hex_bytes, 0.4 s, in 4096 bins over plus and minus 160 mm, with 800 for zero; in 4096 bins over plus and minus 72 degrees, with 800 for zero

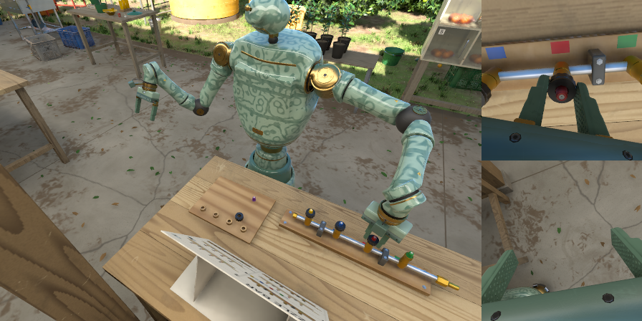R -477 649 1062, -29 88 -38, -80 0 60, 110. L 407 691 404, 0 100 0, 66 0 -75, 30. Base. Camera 791, 0 67 74, 100 0 0

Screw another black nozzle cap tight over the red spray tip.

80080080080080080000080080080080580080698A800800800
